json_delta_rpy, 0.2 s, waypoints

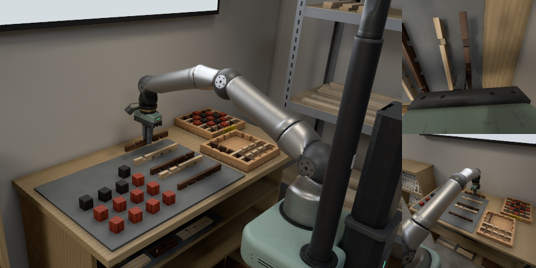R 750 -14 860, 0 0 -100, 100 4 0, 11. Camera -338 930 1530, 60 -69 -40, -74 -67 6

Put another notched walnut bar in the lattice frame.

{"arm": {"position": {"x": -13.4, "y": -14.2, "z": 27.1}, "rotation": {"roll": 0.0, "pitch": 0.0, "yaw": -6.8}, "grip": 0.00}}
